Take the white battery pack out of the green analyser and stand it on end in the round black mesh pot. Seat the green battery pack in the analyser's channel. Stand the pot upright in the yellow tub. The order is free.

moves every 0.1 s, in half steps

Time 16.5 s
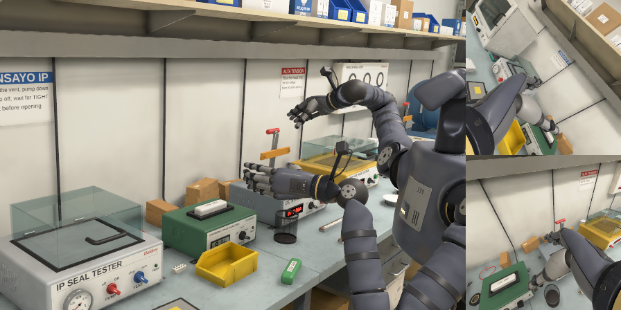C513 R548559630429570504492486599096t515488623i521606624m504606625r487607622l472604602e630547666 L521573532460499591591501540096t515512623i521394624m504394625r487393622l472396602e579642456

hold
Rm500498500
Ri498500500m500481499r500489501l500498501
Ri496500500m500456485r500458494l502476507
Ri495500500m502444462r502436467l506446496
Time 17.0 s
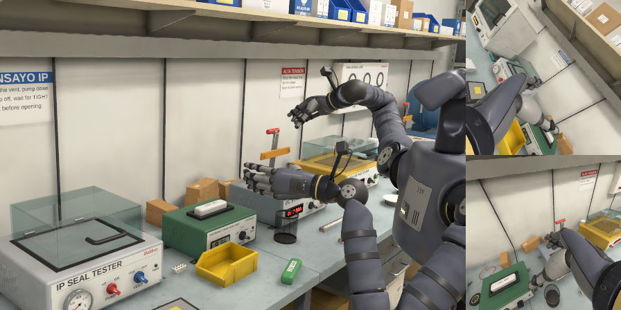C513 R548559630429570504492486599087t515488623i518605624m504574618r487579621l473591608e630547666 L521573532460499591591502540096t515512623i521394624m504394625r487393622l472396602e579642456

Rm502457456r503448447l507438468
Ri498500500m502481468r502475456l504461454
Rl502488462
Rm500499494
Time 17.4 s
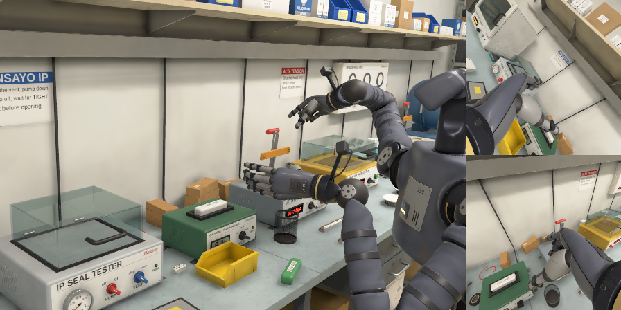C513 R548559630429570504492486599072t515488623i516605624m506544579r490539571l478539563e630547666 L521573532460499591591502540096t515512623i521394624m504394625r487393622l472396602e579642456

Rm500500495r500501495l501500494
R500496500l500500498 L500496500
R500486500e500488500 L500486500e500488500
R500474500e500474500 L500474500e503474500
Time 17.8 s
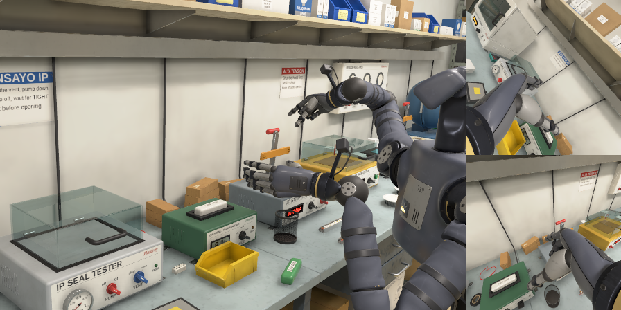C513 R548557630429570504492486599072t515488623i516605624m506544574r490540567l478539560e630546665 L521571533460499592592502540096t515512623i521394624m504394625r487393622l472396602e579641457

R501464498e500462500 L501464498e503462500
R501454498e501456498 L501454498e497456500
R500448500e502454497 L501448498e490452503
R500454500e501458498 L500454500e493456502
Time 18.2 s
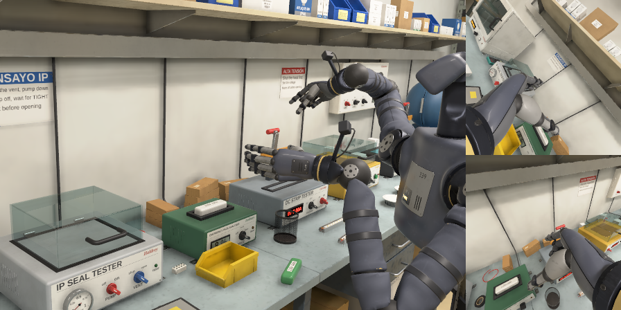C513 R548546630429570504492486599072t515488623i516605624m506544574r490540567l478539560e630536665 L521561532460499591591502540096t515512623i521394624m504394625r487393622l472396602e578631457

R500460500e500460500 L500460500e499460502
R500460500e500460500 L500460500e500460500
R500464500e500462500 L500462500e503462500
R501462498e500462500 L500462500e503462500
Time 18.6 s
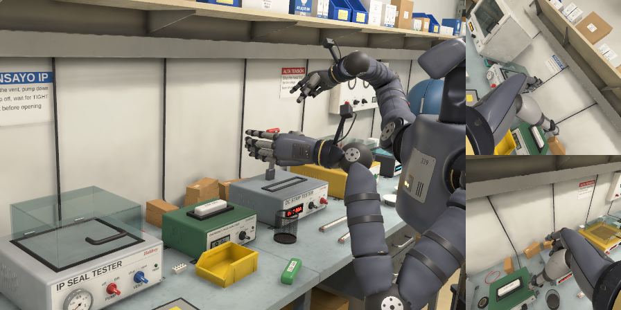C513 R548538630429570504492486599072t515488623i516605624m506544574r490540567l478539560e630527665 L521552532460499592591501540096t515512623i521394624m504394625r487393622l472396602e578622457

R501460498e500460500 L500462500e501462498
R500460500e500460500 L500460500e500460500
R500460500e500460500 L500458500e500460500
R500460500e500460500 L500458500e500460500
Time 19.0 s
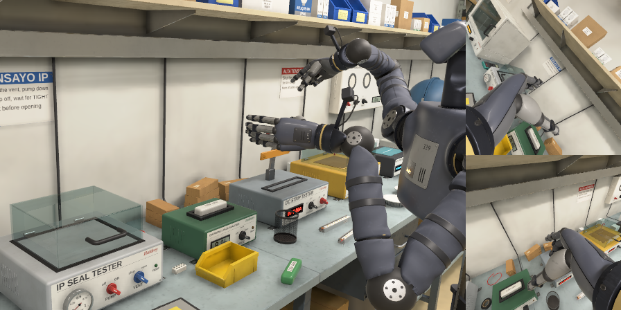C513 R548529630429570504492486599072t515488623i516605624m506544574r490540567l478539560e630518665 L521543533460499592591502540096t515512623i521394624m504394625r487393622l472396602e578613457

R500462500e500462500 L500462500e503462500
R500462500e500462500 L501462498e503462500
R500462500e499462502 L501464498e504462498
R500470500e498466503 L500470500e511466496
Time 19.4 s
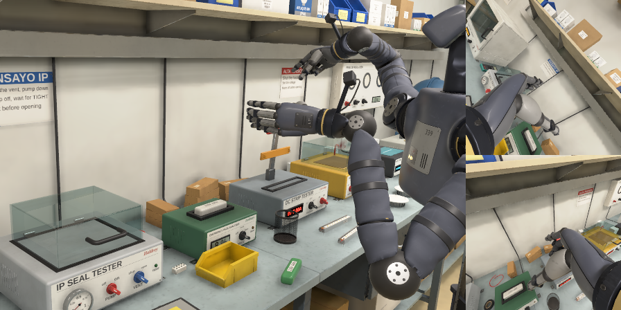C513 R548521630429570504492486599072t515488623i516605624m506544574r490540567l478539560e630509665 L521535532460499591591501540096t515512623i521394624m504394625r487393622l472396602e578604457

R501482498e498478503 L500482500e510480497
Le503494500
R500500500 L500500500
hold
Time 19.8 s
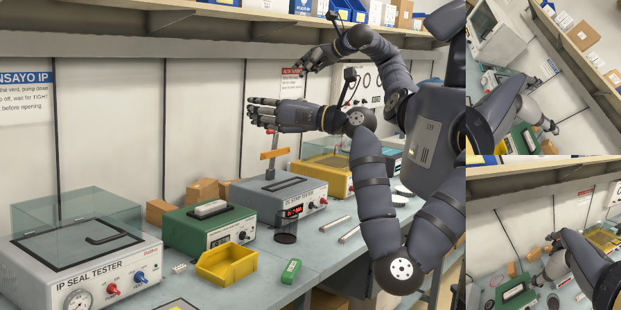C513 R548519630429570504492486599072t515488623i516605624m506544574r490540567l478539560e630507666 L521534532460499591591502540096t515512623i521394624m504394625r487393622l472396602e579602457

hold
hold
hold
R498502496498498499500
R493512490491494496500
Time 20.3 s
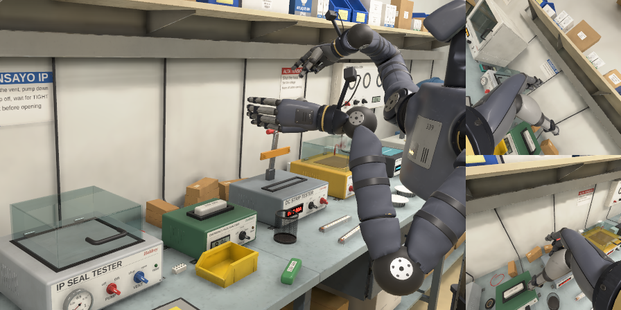C513 R548520629429571502491488599072t515488623i516605624m506544574r490540567l478539560e630507666 L521533532460499591591502540096t515512623i521394624m504394625r487393622l472396602e579602457

R487524480483490492500
R482532471477486490500
R479538461470484487500
R479546449461480485500
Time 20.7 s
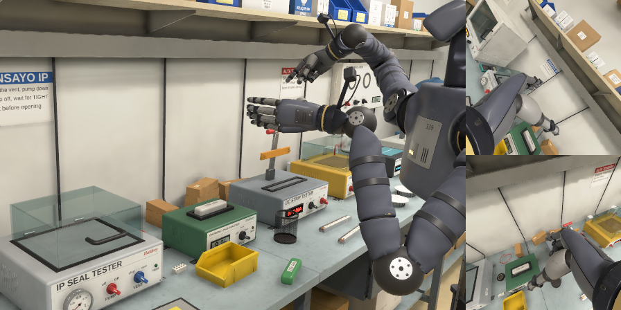C513 R544526622435575484482505598072t515488623i516605624m506544574r490540567l478539560e626510667 L521533532460499591591502540096t515512623i521394624m504394625r487393622l472396602e579602457

R483548437453478482500
R485546428443478479500
R489540419434478477500
R493530411426478478500e465560516
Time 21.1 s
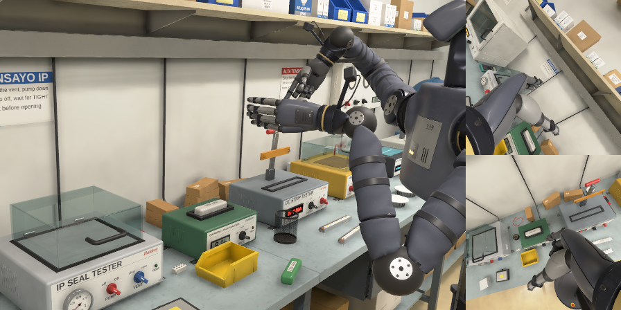C513 R542537602455565438470554579072t515488623i516606624m506544574r490540567l478539560e620517670 L521533532460499591591502540096t515512623i521394624m504394625r487393622l472396602e579602457

R495514411417482477500e466568514
R496496416408486472500e473572512
R495472428402492470500e479580511
R487452447396498468500
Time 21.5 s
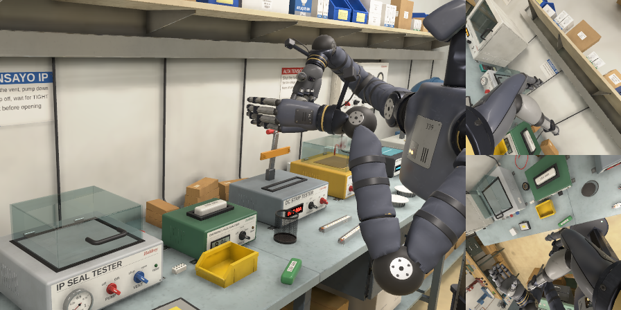C513 R541532583470514406483596520072t515488623i516606624m506544574r490540567l478539560e614532672 L521533532460499591591502540096t515512623i521394624m504394625r487393622l472396602e579602457

R473436477388508465500
R457426510385516462500e504588501
R449434537386520458500e512584497
R454460540391522454500e520582493
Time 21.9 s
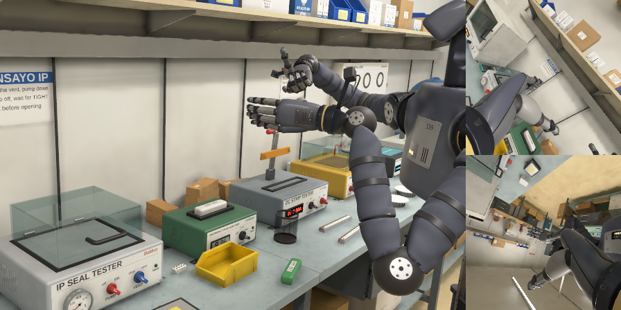C513 R532517585456456422506585448072t515488623i516606624m506544574r490540567l478539560e615549673 L521533532460499591591501540096t515512623i521394624m504394625r487393622l472396602e579602457

R468492526404520451500e524576491
R476518515413518449500e524566488
R476538515420518444500e530564488
R474560521427520437500e532560484
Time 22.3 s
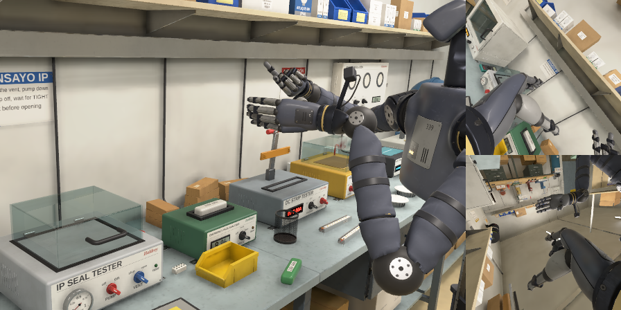C513 R524519592424442469518528406072t515488623i516606624m506544574r490540567l478539560e620564671 L521533532460499592591501540096t515512623i521394624m504394625r487393622l472396602e579602457

R477584527432522430500e536554482
R476610542436526426500
R479636564443534423500e558548477
R491654581452536425500e571540474
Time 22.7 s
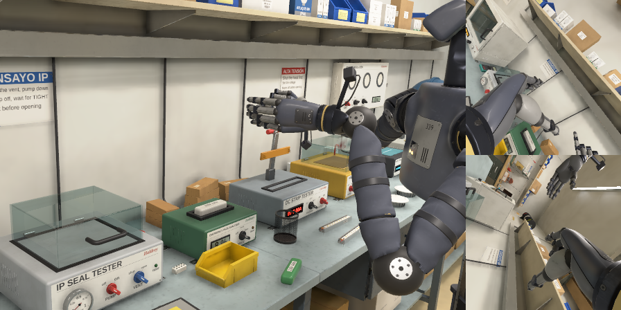C513 R517544604401487508496473404072t515488623i516606624m506544574r490540567l478539560e630575666 L521533532460499592592501540096t515512623i521394624m504394625r487393622l472396602e579602457

R511664581460534427500e575528474
R531662572465532428500e575518474
R552656557469528428500e573510473
R566642546474522435500e569502475
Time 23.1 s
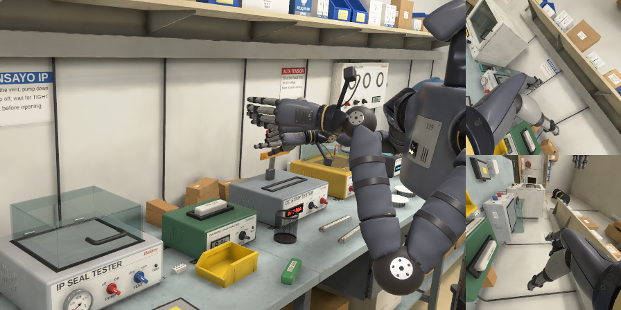C513 R526587622418551526451463421072t515488623i516606624m506544574r490540567l478539560e647580660 L521533533460499592592502540096t515512623i521394624m504394625r487393622l472396602e579602457

R573622536479518441500e561494479
R575600530485516448500e555488481
R575582524487514455500e548484484
R569566518488510460500e541484486
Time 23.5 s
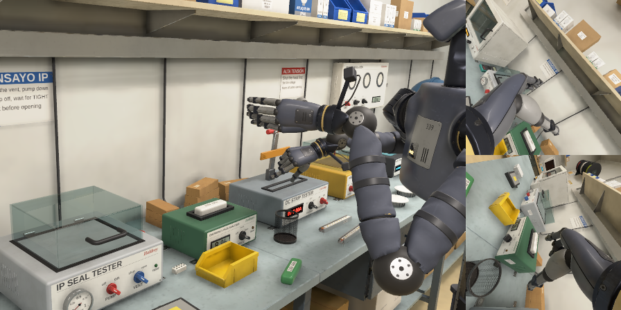C513 R544610628446580526431476432072t515488623i516606624m506544574r490540567l478539560e660578656 L521533532460499592592502540096t515512623i521394624m504394625r487393622l472396602e579602457

R561552512490508467500e534486488
R551540509492508474500e527486491
R541530506493506480500e520488493
R529518505494502485500e514492495
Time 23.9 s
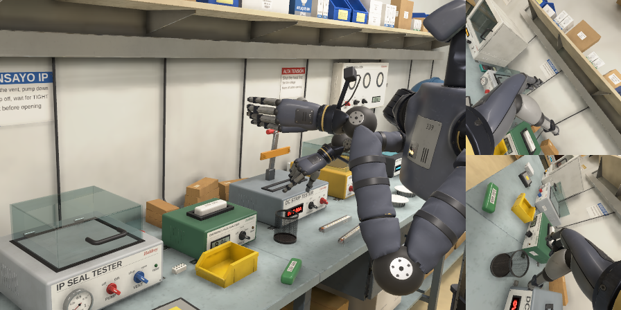C513 R555618629462589523425484436072t515488623i516606624m506544574r490540567l478539560e667574653 L521533532460499592591502540096t515512623i521394624m504394625r487393622l472396602e579602457

R516510502496502492500e507496498
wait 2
R500500500
hold
R500502500
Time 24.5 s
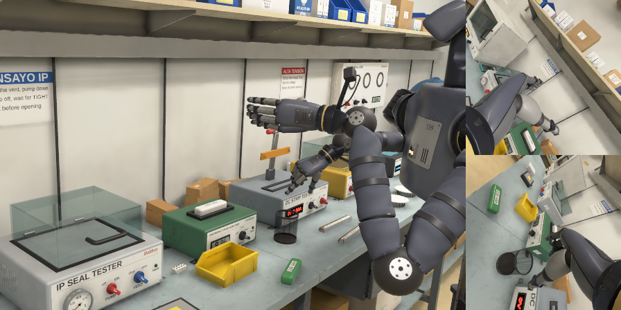C513 R557619630465591522424486437072t515488623i516606624m506544574r490540567l478539560e668574653 L521533532460499591591502540096t515512623i521394624m504394625r487393622l472396602e579602457

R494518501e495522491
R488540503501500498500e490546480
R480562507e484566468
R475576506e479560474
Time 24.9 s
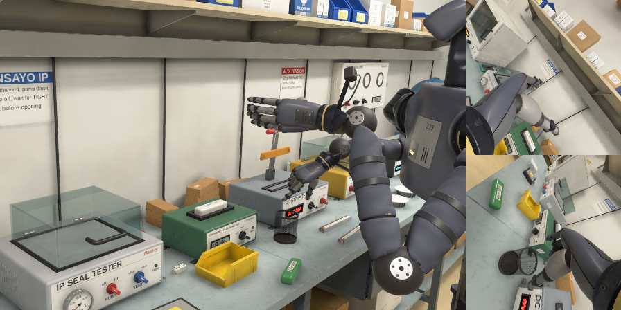C513 R554628631466591522423487437072t515488623i516606624m506544574r490540567l478539560e666583649 L521533532460499591591502540096t515512623i521394624m504394625r487393622l472396602e579602457

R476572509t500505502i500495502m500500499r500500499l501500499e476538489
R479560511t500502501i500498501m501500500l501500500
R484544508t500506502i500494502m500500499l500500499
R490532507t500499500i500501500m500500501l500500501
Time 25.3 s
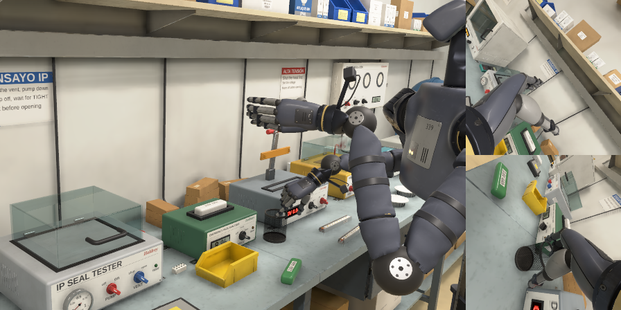C513 R549641633466591522424487437067t515491624i516602625m506544574r490540566l479539559e661589647 L521533533460499591591502540096t515512623i521394624m504394625r487393622l472396602e579602457

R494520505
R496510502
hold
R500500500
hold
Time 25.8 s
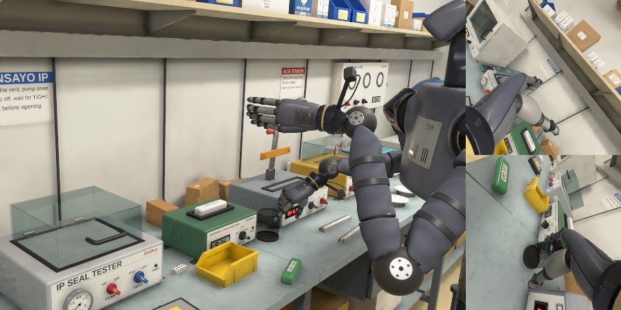C513 R548644633466591522424487437068t515490624i516602625m506544575r490540566l479539560e659590648 L521533532460499591591502540096t515512623i521394624m504394625r487393622l472396602e579602457

hold
R500492500500508500500t500498500i500504499
R500482500500516500500
R500472497502526501500
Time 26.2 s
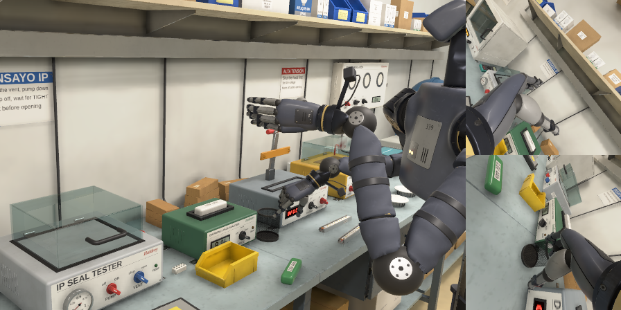C513 R548642634468591525419487444071t515489623i516605624m506544575r490540566l479539560e661593644 L521533533460499591591502540096t515512623i521394624m504394625r487393622l472396602e579602457

R500466497502534501500
R497462498500536500500
R495466496500538500500
R488472496500538500500
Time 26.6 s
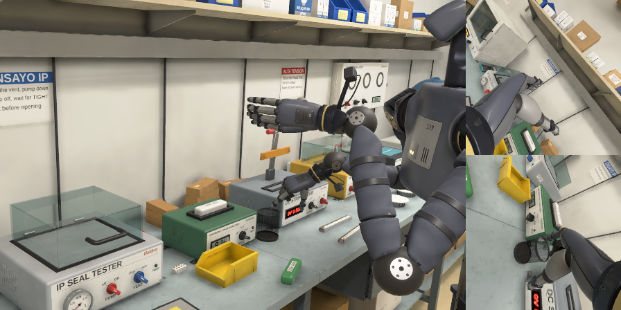C513 R548634633475591533406486469072t515488623i516606624m506544575r490540566l479539560e660605629 L521533532460499591591502540096t515512623i521394624m504394625r487393622l472396602e579602457

R481480495500538500500
R472488494500538500500
R466494492501536498500
R462498491501536498500e431538455
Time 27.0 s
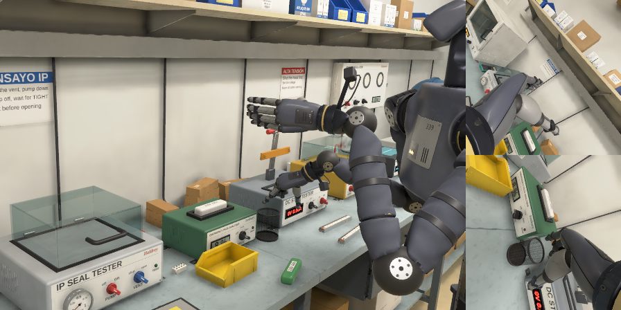C513 R542632632486591538401486497072t515488623i516606624m506544575r490540566l479539560e648617615 L521533532460499591591502540096t515512623i521394624m504394625r487393622l472396602e579602457

R460500492502538501500t500502501i500498501e433524476
R461504495502538501500e435518483
R464512500500534500500e440514489
R473530509501524498500e464508495
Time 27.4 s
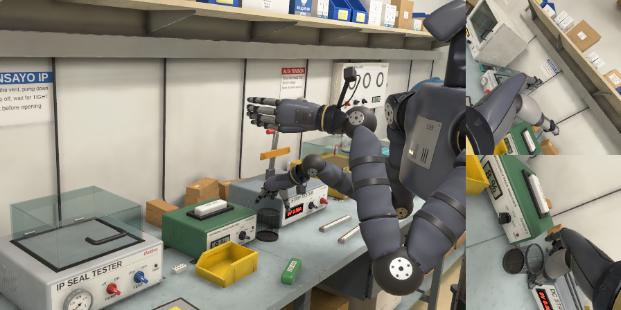C513 R534634632497591541404486524069t515490624i516603625m506544575r490540566l479539560e634621611 L521533532460499591591501540096t515512623i521394624m504394625r487393622l472396602e579602457

R484546518503514500500e489502494
R494546518502506501500
R501536516
R501522511
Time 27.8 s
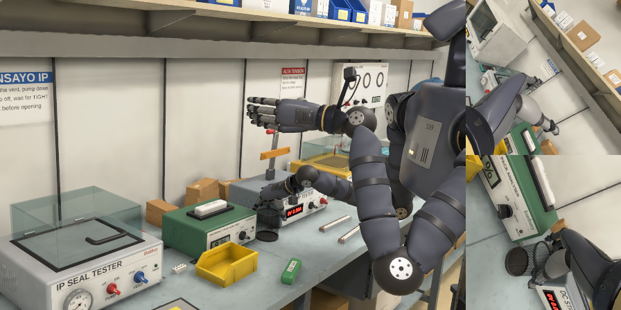C513 R532643635499591542405486528068t515490624i516603625m506544575r490540566l479539560e634622610 L521533532460499591591502540096t515512623i521394624m504394625r487393622l472396602e579602457

R500512507
R500506503
hold
hold
hold
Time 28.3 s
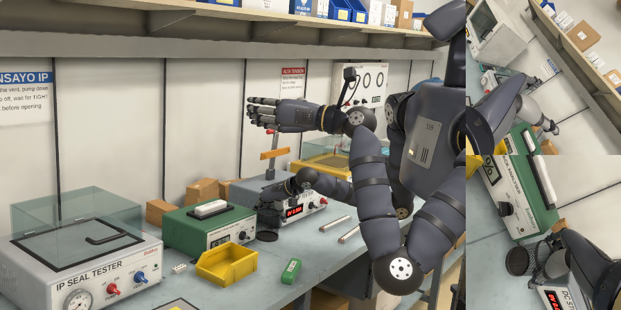C513 R532644636498591542405486527068t515490624i516603625m506544575r490540566l479539560e634621610 L521533532460499591591502540096t515512623i521394624m504394625r487393622l472396602e579602457

Rt500510501i499492501
Rt500513501i499488501
hold
Rt499499500i500503499m500500499l500500499
